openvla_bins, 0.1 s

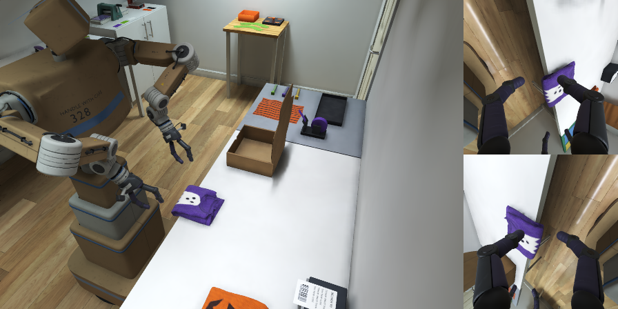R -289 179 1120, 58 66 48, -80 38 46, 55, tips 0 -36 146, 0 35 146. L -198 22 1304, 46 85 26, 67 -14 -72, 55, tips 0 36 146, 0 -36 146. Base. Camera 947, 0 -76 -64

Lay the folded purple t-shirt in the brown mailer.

129 130 129 127 127 121 111 128 128 128 128 128 128 130 131 128 125 136 128 113 128 128 128 128 128 128 128 128 128
